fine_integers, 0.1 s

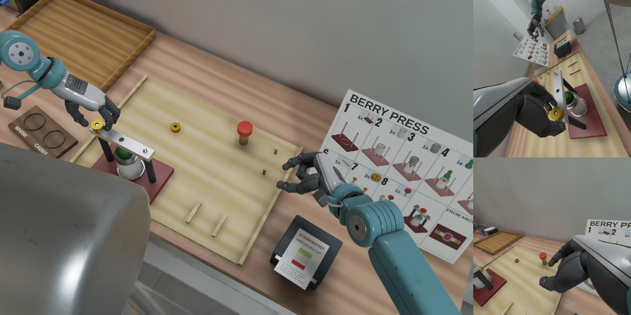R 468 -101 225, -15 73 -67, 98 19 0, 15, tips 15 25 125, 15 68 126, 7 44 74. L 392 328 181, 0 1 -100, -43 90 1, 35, tips 15 -22 125, 21 -72 126, 4 -72 126. Camera 50 -179 960, 47 21 -86, 49 -87 5
46777,-10117,22501,-15242,-18573,-6840,1548,1503,2545,12479,1528,6811,12578,654,4374,7410,39203,32792,18128,6996,-30625,-116,3503,1458,-2159,12460,2112,-7155,12553,367,-7170,12561

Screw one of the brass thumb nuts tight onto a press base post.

46789,-10121,22484,-15248,-18573,-6835,1555,1487,2558,12479,1513,6807,12578,567,4387,7436,39185,32690,18228,11949,-29040,-115,3545,1458,-2150,12463,2094,-7206,12593,371,-7106,12549
